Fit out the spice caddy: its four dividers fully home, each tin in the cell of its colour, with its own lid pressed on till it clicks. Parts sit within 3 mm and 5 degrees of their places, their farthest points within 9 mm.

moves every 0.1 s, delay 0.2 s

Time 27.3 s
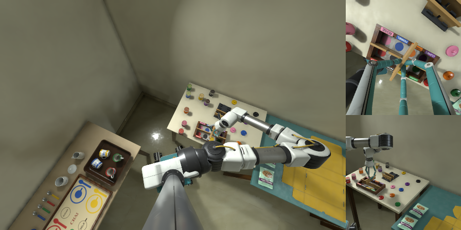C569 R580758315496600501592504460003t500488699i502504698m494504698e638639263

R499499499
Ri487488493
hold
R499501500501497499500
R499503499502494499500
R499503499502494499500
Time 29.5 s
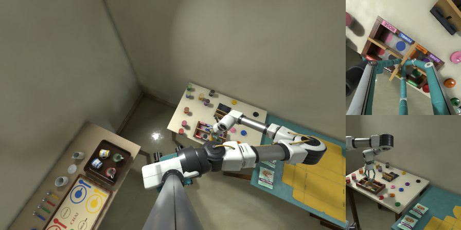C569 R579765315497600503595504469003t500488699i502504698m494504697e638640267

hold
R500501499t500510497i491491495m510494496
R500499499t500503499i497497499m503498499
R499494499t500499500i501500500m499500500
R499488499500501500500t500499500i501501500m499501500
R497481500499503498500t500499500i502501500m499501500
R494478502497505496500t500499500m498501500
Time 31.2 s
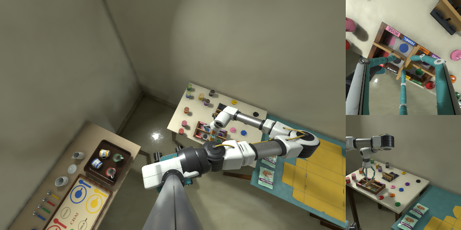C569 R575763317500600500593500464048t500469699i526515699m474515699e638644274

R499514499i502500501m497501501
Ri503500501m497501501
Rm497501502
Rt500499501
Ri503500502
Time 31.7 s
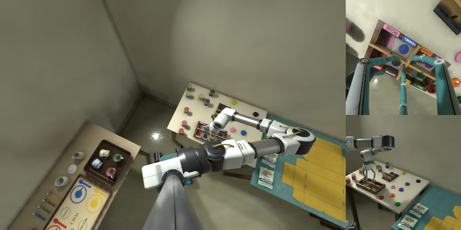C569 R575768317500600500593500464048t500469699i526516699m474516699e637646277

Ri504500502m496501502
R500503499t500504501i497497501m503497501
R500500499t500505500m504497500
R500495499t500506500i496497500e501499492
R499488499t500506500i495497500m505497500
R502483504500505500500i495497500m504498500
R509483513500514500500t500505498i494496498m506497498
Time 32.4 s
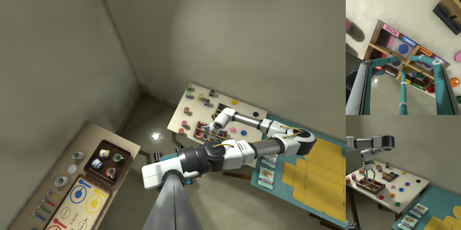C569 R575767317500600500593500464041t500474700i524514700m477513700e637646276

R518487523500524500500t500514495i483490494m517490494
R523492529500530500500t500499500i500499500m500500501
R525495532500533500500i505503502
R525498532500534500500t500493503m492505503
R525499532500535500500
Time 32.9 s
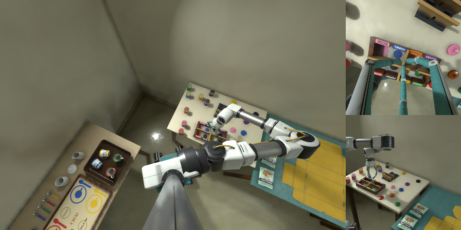C569 R580762323500600499583500444013t500486697i511506697m490506697e638644273

R525500532501534500500
R525500532501534499500
R525500532501534499500
R525500532500534499500
R525500532500534500500
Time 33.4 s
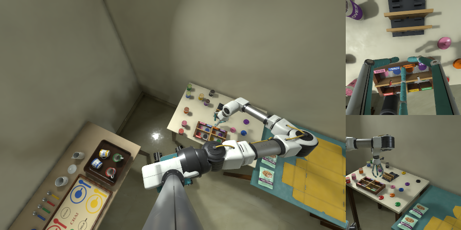C569 R592762338500600500542500409030t500479700i518510699m482511700e637645275

R525501532500534500500
R525501532501534500500
R525502532501534499500
R526503532501534499500
R524505529500531499500
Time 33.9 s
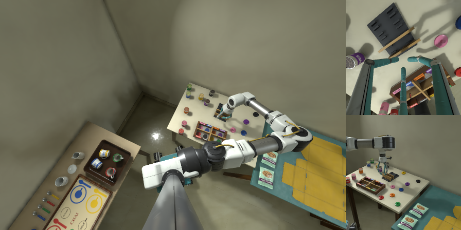C569 R603763352499600499493499400030t500479700i518510699m482511700e636648280

R520509525500527500500
R514509518500520500500
hold
hold
R499499499
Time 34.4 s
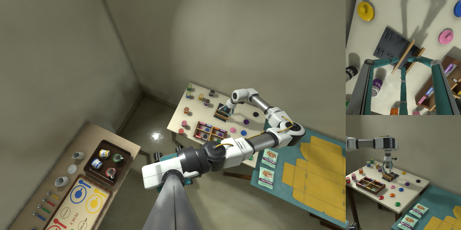C569 R612766363499600499454499411030t500479700i518510699m482511700e635652287

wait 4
R499498498
hold
hold
R498504498501500500500t500506500i497498501m505497500
R498510497
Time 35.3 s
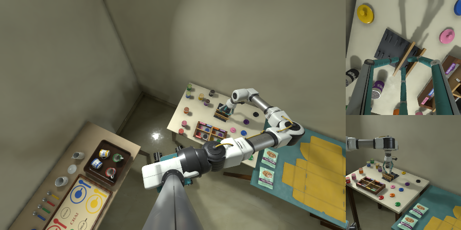C569 R612767363500600499453499412030t500479700i518510699m482511700e634652287

R498514496501500499500t500506500i496498500m505497500
R499514497t500506500i495497500m505497500
R499510498t500506500i495497500m505497500
R499506499t500506500i495497500m505497500
R499503499t500501499i495497499m500499499
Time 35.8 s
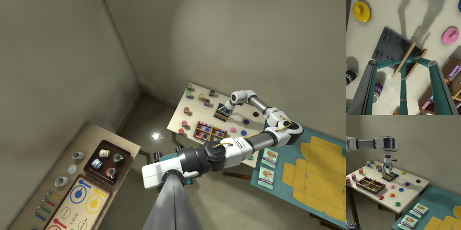C569 R612771363500600500453500412014t500488700i513507700m489507700e634653288

Ri495496499
Ri495496500m498500500
R499498499i496496500
R499497499i495496499
R499494499t500506498i494495497m506496498
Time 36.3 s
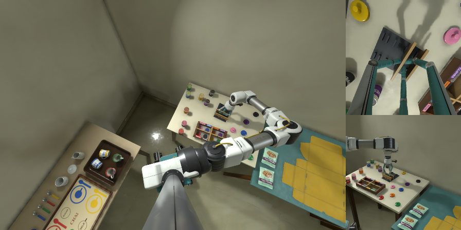C569 R612773363500600500453501412010t500487700i507505700m490507699e634653289

R499484499t500511496i488491494m512492495
R497471497500498500500t500515494i484488491m516490492
R489458490500491500500i486488492
R481453481500482501500i487488493
R473459474501473501500e507489473
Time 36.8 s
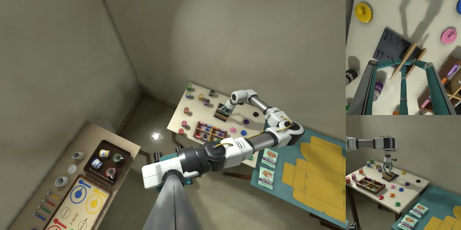C569 R611767362500600500454501411003t500489699i503505699m494504698e634652287

R469469470501468501500e505492475
R466481468501466501500e504496478
R466488468500465500500
R466494468500465500500
R466496468500465500500i488487493
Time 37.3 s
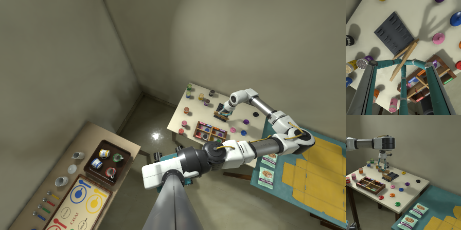C569 R600754352499600502492502400003t500489699i503505699m494504698e637647277

R466498468500465501500
R466499468501466501500
R465500468501466501500
R466500468500466501500
R466501468500465501500
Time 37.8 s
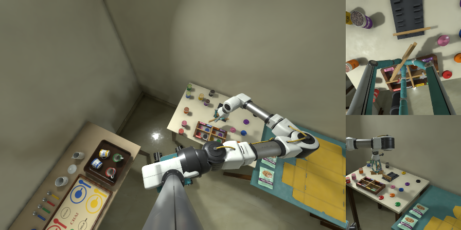C569 R586753339498600502542503409003t500489699i503504699m494504697e637645273

R466502468500465501500
R466505467500465501500i489487493
R467507469500466501500
R471513473500471501500
R477517479500478501500
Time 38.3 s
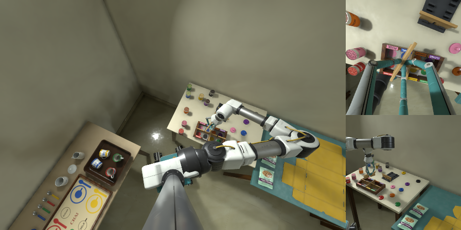C569 R572754326496600501581504441003t500489699i503504699m494504697e637645273

R486514487500487501500
hold
Ri489486494m512492495
hold
hold
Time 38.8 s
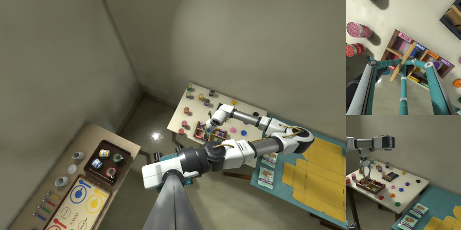C569 R565759319495600500593505464003t500488699i503504699m495504697e637647278

hold
R499500499501500499500
R500500500
hold
hold
hold
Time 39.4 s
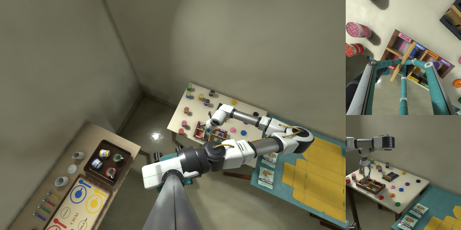C569 R565760320495600501593505464003t500488699i504504699m495504698e637647279

hold
R498501499500500498500t499515495i490485494
R498502499501500497500
R497502499
R498501499
hold
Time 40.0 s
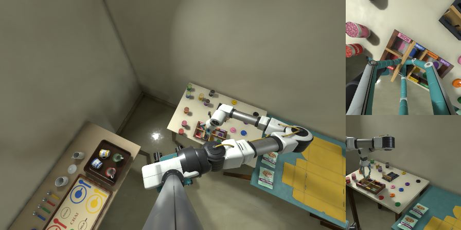C569 R565760320497600501593503464003t500488699i504504699m495504698e636648280

hold
hold
R499500498501503500500
R500501498501505500500
R500503498501505500500
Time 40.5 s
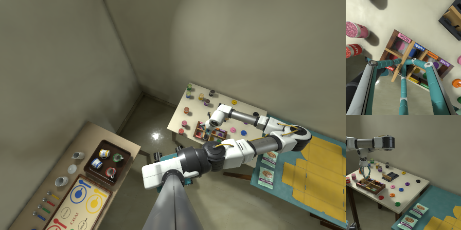C569 R565761320498600502593503464003t500488699i504504699m496504697e636648281

R499504498
R498505499
R498506499
R499506499
R500507499
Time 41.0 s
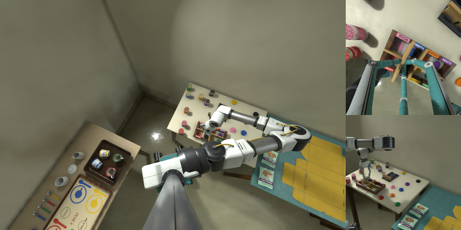C569 R565763319498600503591503459003t500488699i504504699m496504697e636649281

R500507500
R499507500
R499506500
hold
hold
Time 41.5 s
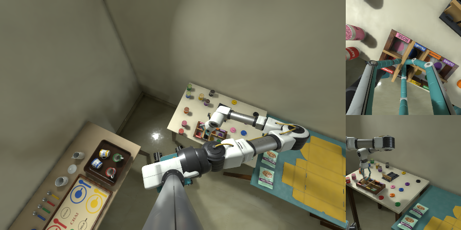C569 R566765320498600503591503459003t500488699i504504699m496504697e636649282

hold
R499500498t500508497i495493497m506496497
R499498498t500501500i500500501m501500500
R499494498t500499500i501500500m499500500
R499489499t500499500i501500500m498500500
R497483500498498499500t500498500i501500499m498501500
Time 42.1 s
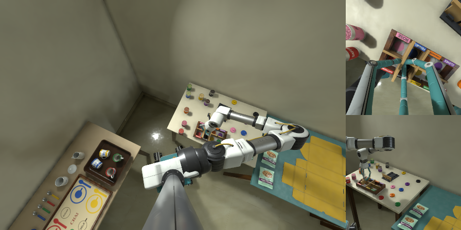C569 R566765320498600503591503459005t500487699i505505700m495505698e636650283

R494480502497495498500t500498500i502501500m498501500
R489484504t500492500i512506500m491504501
R486490505t500487500i517509500m486507501
R487498504499499499500t500484500i517509500m483508501
R490504502t500491500
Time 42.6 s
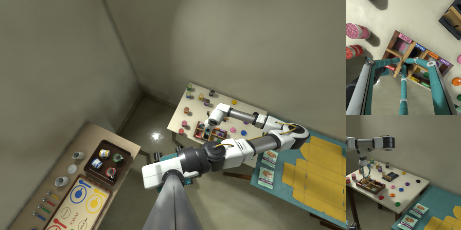C569 R564759320500600500593501463022t500480699i514509700m488509699e636650283

R495509501t500498500
R497512500t500501500m498501500
R499515499
R500519498m499501501
R500520498
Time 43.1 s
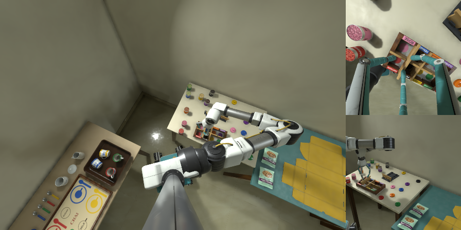C569 R561762322500600500593500463049t500469700i527516700m474515699e635653289

R500518498i501500500
R500513499m498501501
hold
Rm498501501
R500504499
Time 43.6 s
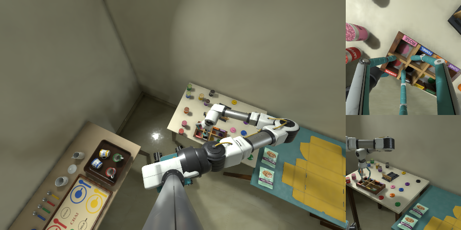C569 R561768322500600500593500463049t500469699i527516699m474515699e634655291

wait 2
R500501499t500505501i497497501m503498501
R500497499t500509500i492495500
R500491499t500505500i492495500m504497500
R501485500501502500500t500505500i496498500m505497500
R508482506501510500500i498499500m505497500
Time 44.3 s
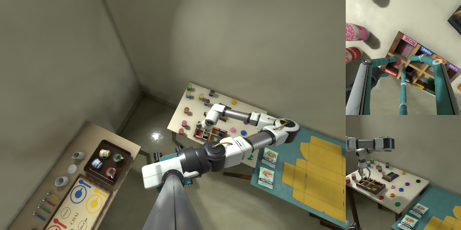C569 R561767322500600499593500463043t500474700i524514699m474515700e634655291

R518484512500520500500t500505499i495497499m506497499
R526489518500528500500t500512496i484491495m515492495
R531494521500532500500t500499500i501500500m501500500e506490479
R532497522500533500500e505493482
R532498522500534500500i509505503m493504502e504494483
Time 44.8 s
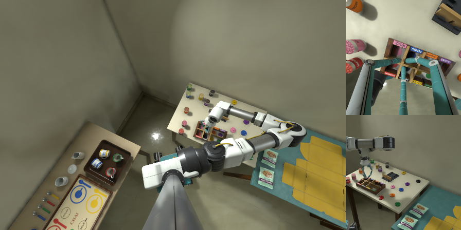C569 R567762326500600500582500443012t500486697i509505696m489507697e635651286

R531499522500534500500e503495487
R531500521500534500500
R531500522500534499500
R532500522501534499500
R532500522501534499500
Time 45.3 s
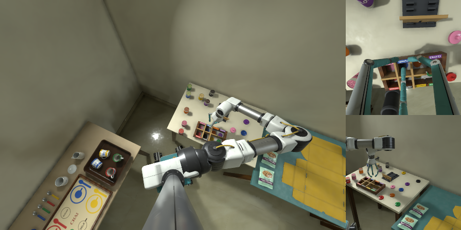C569 R581762336499600499545500411030t500478699i519510700m482511699e637649280

R532501522501533500500
R531501522500533500500
R531502522500533500500
R531502522500534499500
R531504521500533499500
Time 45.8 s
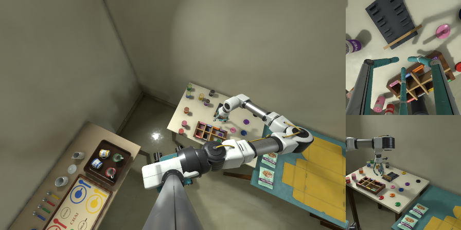C569 R593762344500600500503500400030t500478699i519511700m482511699e637648279

R528507518501530499500
R523510515501524500500
R514508509501516500500
hold
hold
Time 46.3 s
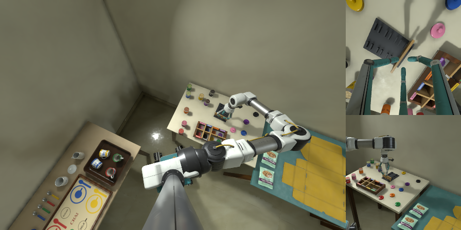C569 R606766354500600500456500410030t500478699i519510700m482511699e636649281

hold
hold
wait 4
R498504498t500505500i495498500m504498500
R498511497500499499500
R498515497t500505500i495497500m504498500
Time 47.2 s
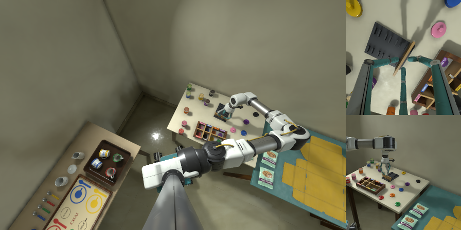C569 R607766355500600500452500412030t500478699i519511700m482511699e636649282

R499514498t500505500i496497500m504498500
R499510498t500505500i496497500m503498500
R499506498t500505500i495497500m503498500
R499503499t500501500i499500500m503498500
R499502499t500499500m503498501
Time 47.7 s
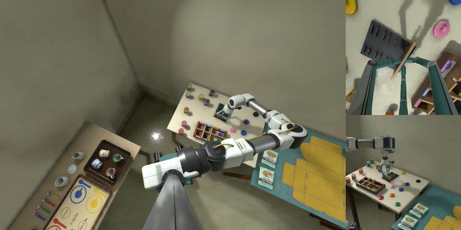C569 R607772354501600500453500412014t500487699i511507700m488507699e635651284

R499500499m504497500
R499498498m500499500
Rt500507497i493495497m505497497
R499494498t500513496i487492495m511493495
R498485498500499500500t500515495i484490493m515490493
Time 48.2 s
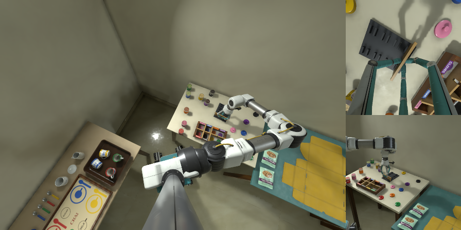C569 R607773354500600500453500412011t500486700i510507700m491506700e635651284

R497474495500496500500t500514495i489490494m512490494
R495469486500487500500t500514495m513490494e505491479
R493469477500477500500i490490495e506489471
R490476470500470501500t500513495
R489481468501467501500i487491494
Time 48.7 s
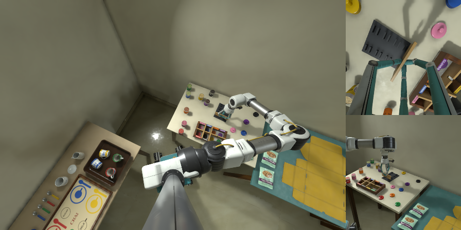C569 R607766352501600500457500410003t500489699i504505698m495505698e636649281

R489487467501467501500
R489489467501467501500
R490491467500467501500
R490492468500467500500
R490493468500466500500e500490476
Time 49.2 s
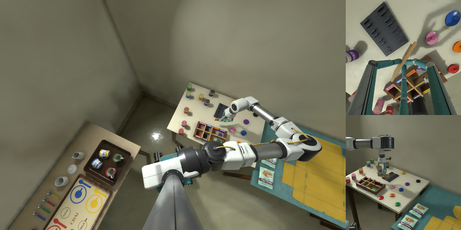C569 R603759340499600501502501400003t500489699i504505698m496505698e638644269

R489493468501466501500
R489494467500467501500
R489494467500467501500
R489496468500467501500
R490497468501467501500e496489478
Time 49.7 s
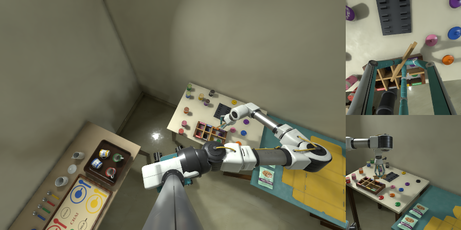C569 R599756327498600502549502413003t500489699i504505698m496505698e637639259

R490499468501467501500e496489479
R490501469501468501500e496490481
R490507473500472501500e498493490
R492512479500478500500e499498498
R494511487500486500500
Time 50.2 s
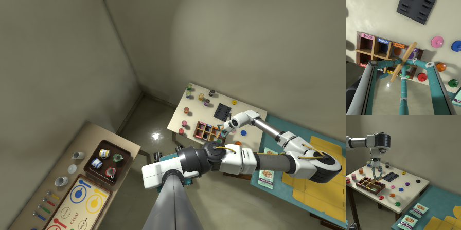C569 R595756314496600501583504445003t500489699i504505698m496505698e636633250

R497507493
hold
Ri488490494
R499499500
hold
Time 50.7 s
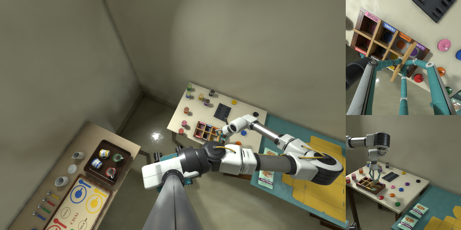C569 R593760308496600501593504463003t500489699i504505698m496505698e636633249

hold
hold
R498499501
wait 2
R499499501
R499499500
hold
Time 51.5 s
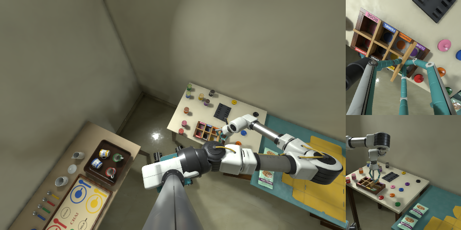C569 R593760309496600501593504463003t500489699i504505698m496505698e636633250

hold
R499502500500500499500
R499504501500500498500
hold
R499502501500500498500
hold
R498499499
